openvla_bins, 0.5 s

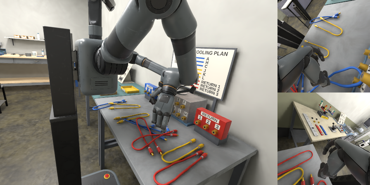R 98 143 539, -8 95 30, -47 23 -85, 15, tips 17 23 107, 26 67 109, 6 44 75, -13 40 67. L 141 84 965, 27 92 29, 96 -26 -8, 20, tips 18 -21 107, 26 -71 109, 6 -44 75, -13 -40 67. Base. Camera 1279, 8 -95 -30

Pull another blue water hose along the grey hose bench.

129 119 139 129 111 123 32 129 130 128 128 126 128 128 128 128 128 129 129 141 150 131 128 142 125 55 128 128 128 128 128 128 128 128 128 128 128 128 128 128 128
